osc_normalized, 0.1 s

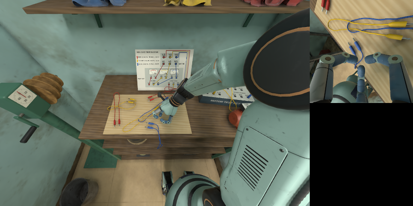R 348 182 972, -11 48 -87, 17 -85 -49, 19, tips 0 -18 133, 15 9 133, -15 9 133. Base. Camera 47 210 1521, 60 -1 -80, -1 -100 0

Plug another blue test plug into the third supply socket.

[-0.007, 0.033, -0.046, 0.013, -0.005, 0.005, 0.73, 0.000, 0.000, 0.000, 0.000, 0.000, 0.000, 0.000, 0.000, 0.000, 0.000, 0.000, 0.000]
